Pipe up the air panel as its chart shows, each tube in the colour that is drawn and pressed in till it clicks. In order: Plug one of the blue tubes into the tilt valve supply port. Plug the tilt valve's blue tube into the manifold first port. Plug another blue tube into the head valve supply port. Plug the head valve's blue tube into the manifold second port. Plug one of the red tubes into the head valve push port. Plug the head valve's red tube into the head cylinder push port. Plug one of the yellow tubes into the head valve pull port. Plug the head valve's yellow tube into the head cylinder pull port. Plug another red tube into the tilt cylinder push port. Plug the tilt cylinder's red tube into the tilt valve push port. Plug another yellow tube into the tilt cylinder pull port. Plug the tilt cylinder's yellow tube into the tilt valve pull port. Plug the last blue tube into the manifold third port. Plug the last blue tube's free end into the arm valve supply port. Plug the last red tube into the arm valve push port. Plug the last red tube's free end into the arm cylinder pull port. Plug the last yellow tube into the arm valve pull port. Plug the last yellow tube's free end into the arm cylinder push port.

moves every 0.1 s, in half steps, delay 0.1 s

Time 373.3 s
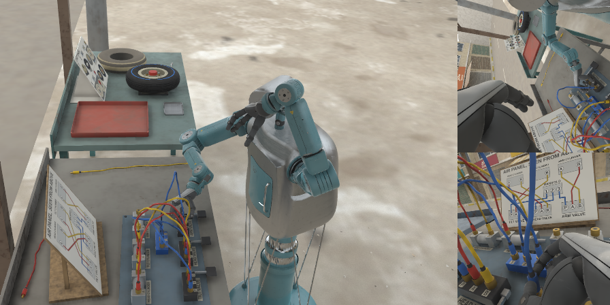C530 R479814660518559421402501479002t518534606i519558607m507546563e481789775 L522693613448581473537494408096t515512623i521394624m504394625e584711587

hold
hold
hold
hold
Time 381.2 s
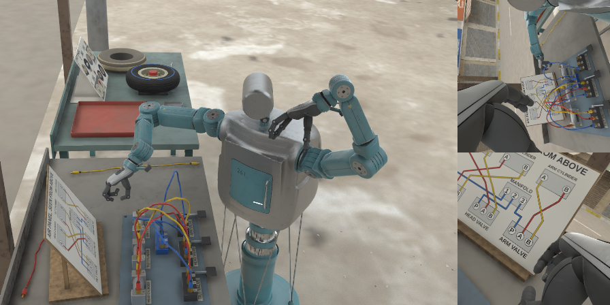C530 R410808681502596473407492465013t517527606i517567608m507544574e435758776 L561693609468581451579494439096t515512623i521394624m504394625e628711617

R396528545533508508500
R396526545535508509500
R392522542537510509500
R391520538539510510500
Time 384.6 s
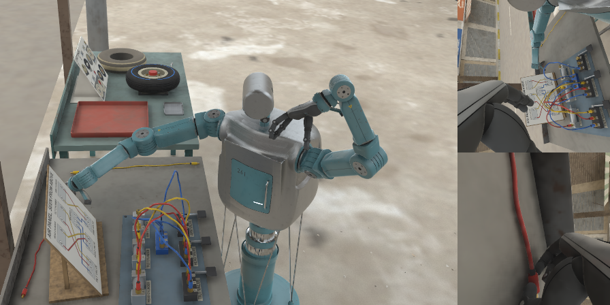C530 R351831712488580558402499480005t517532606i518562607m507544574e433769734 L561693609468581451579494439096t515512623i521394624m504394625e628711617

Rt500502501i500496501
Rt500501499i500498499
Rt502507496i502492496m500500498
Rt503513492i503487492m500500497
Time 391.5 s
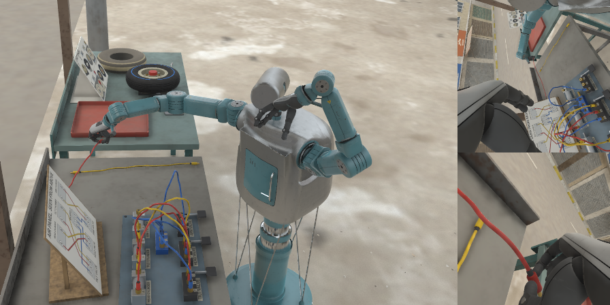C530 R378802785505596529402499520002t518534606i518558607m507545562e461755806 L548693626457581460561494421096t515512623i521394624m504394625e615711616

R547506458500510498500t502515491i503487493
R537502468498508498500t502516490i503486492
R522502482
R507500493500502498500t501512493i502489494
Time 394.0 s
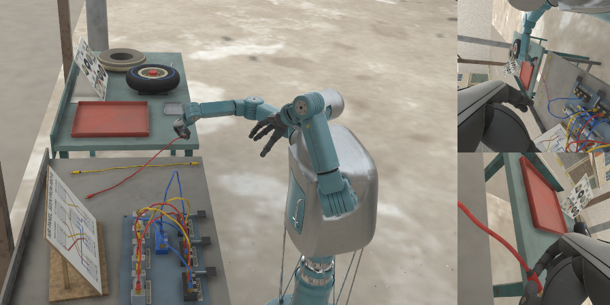C530 R470803811521596521429500570002t518535606i518558607m507546563e549755801 L537693600443581486515494401096t515512623i521394624m504394625e590711560

hold
hold
hold
hold
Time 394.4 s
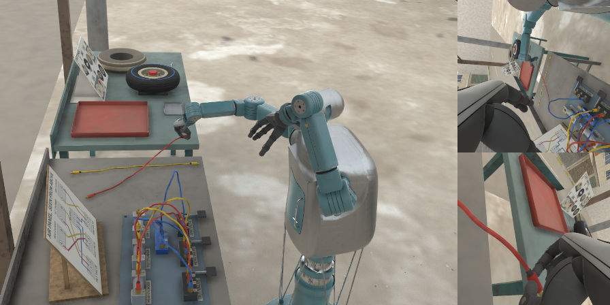C530 R470803811521596521429500571002t518535606i518558607m507546563e549755801 L536693601443581486515494401096t515512623i521394624m504394625e590711560

hold
R499482485495498503500
R496464467493496507500
R498460438488492512500
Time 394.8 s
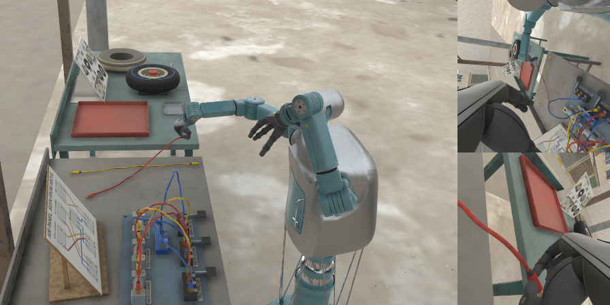C530 R470802810520596520429501570002t518535606i518558607m507546563e549755801 L536693601443581486515494401096t515512623i521394624m504394625e590711560

R500468416485490513500
R503478403483490513500i502493496
R504488395483492513500t501509495i502491495
R505496393481490513500t501511494i502490494
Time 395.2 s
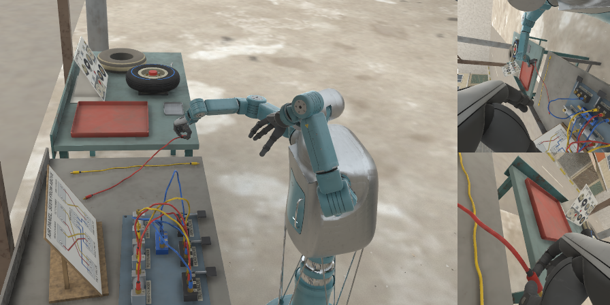C530 R470795793510599511424500565002t518535606i519558607m507546563e550754802 L536693600443581486515494401096t515512623i521394624m504394625e590711560

R507500393481490513500t501510495i501491495e496502497
R508502396479488514500t501511494i501490494e496502497
R508502396475486515500t501507497i501493497e496502497
R508504398473486515500t501508496i501492496
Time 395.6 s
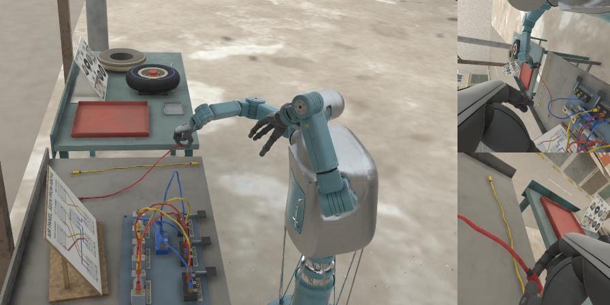C530 R471795770499600498419501559002t517535606i518558607m507546563e549754801 L536693600443581486515494401096t515512623i521394624m504394625e590711560

R509504400471484515500t501510495i502491495
R510506406469482514500t501512494i502489494
R509508412469482514500t501510495i502491495
R508508418469484514500t501512494i502489494
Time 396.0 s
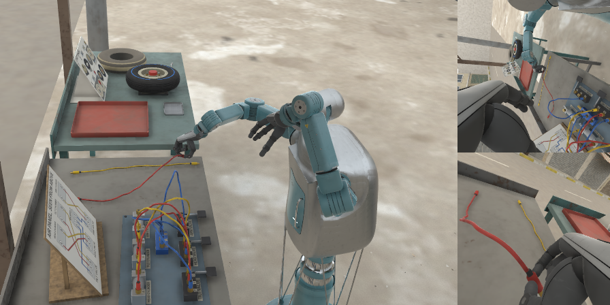C530 R472796748490597476413503549002t517535606i518558607m507546563e549756801 L536693600443581486515494401096t515512623i521394624m504394625e590711560

R507510420469484514500t502511494i502490494
R507510420469482514500t502512494i502489494
R508510416467482514500t502513493i503488493e499518496
R509512412467482514500t502515492i503486492e492518490
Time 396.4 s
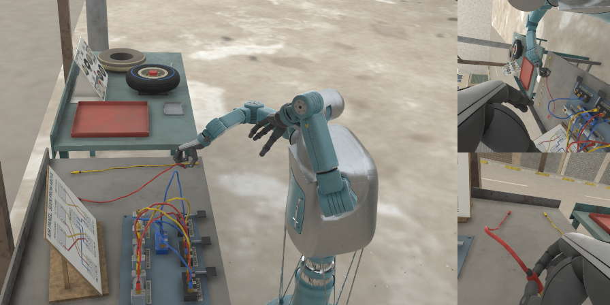C530 R474797729485587454407503537002t517535606i518558607m507546563e549760801 L536693600443581486515494401096t515512623i521394624m504394625e590711560

R508514406469482512500t502515491i501485491
R507514400469482510500t503516491i498484490
R504514397469484510500t504516491
R504514397472486509500t504515492i502485491
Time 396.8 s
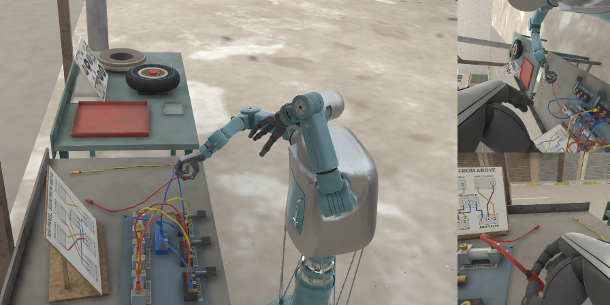C530 R476799708485573433403502523001t516536605i520558608m507546563e546766797 L536693600443581486515494401096t515512623i521394624m504394625e590711560

R502514396476486508500t504516491i502484489
R501518398479486504500e468546443
R503522403481488502500e473544442
R502524417481490502500e482544446
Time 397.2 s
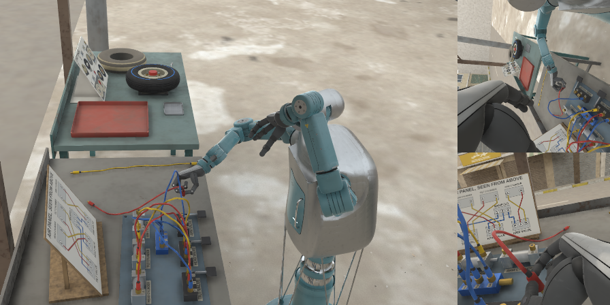C530 R477802685491559420401501512001t516536606i519558608m507546563e539777786 L536693600443581486515494401096t515512623i521394624m504394625e590711560

R501528433483492503500
R500530457489494504500
R501530476493494503500t504515492i502485491
R500520490t503511495i501489494m500500499
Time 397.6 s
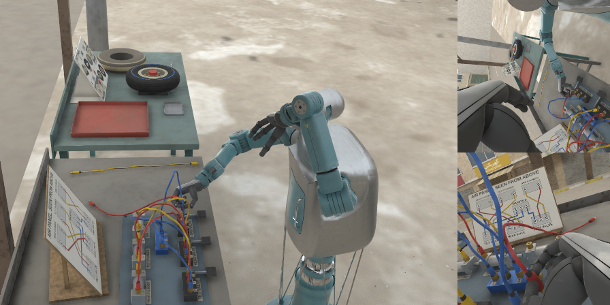C530 R477808671495550413400500506001t517536606i520558608m507546563e537786776 L536693600443581486515494401096t515512623i521394624m504394625e590711560

R500508498498500500500t503507497i501492496
hold
hold
Rm500499501
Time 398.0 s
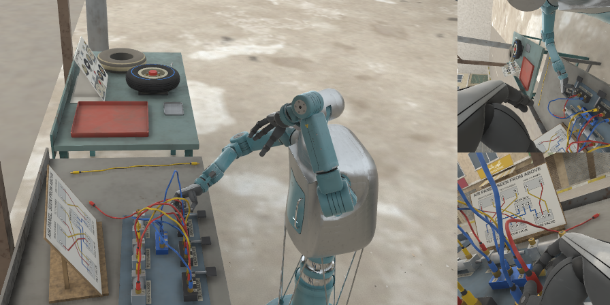C530 R477810669496548412400500505002t518535606i519558608m507546562e537788775 L536693600443581486515494401096t515512623i521394624m504394625e590711560

hold
R500498500
hold
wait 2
R498504500497500507500
